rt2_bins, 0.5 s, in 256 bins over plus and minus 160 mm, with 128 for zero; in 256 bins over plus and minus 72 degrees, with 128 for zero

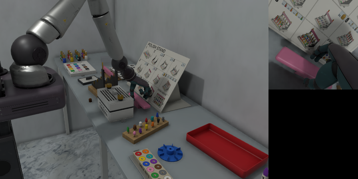R 561 120 52, 0 0 -100, 100 -6 0, 53, tips 15 13 124, 24 81 126, 6 81 125, -10 40 66, -22 39 60. Base. Camera -23 -860 599, 45 80 -40, 87 -49 1

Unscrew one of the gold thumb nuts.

0 101 144 183 128 128 112 162 128 133 128 128 125 128 128 126 128 128 128 128 128 128 128 128 128 128
